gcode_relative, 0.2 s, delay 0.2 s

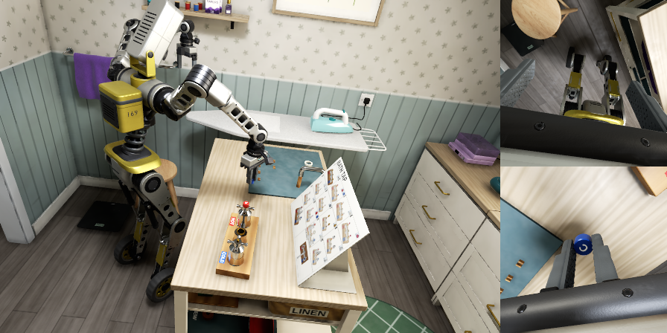R 167 -559 128, 0 0 -100, -100 -7 0, 21. L 378 143 358, 0 0 -100, 0 -100 0, 110. Base. Camera -662 -1216 852, 66 53 -53, 68 -73 11

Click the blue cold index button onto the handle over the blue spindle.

T1 G91 G1 X-23.1 Y-17.4 Z7.2 A0.0 B-0.1 C-7.7 S9.6
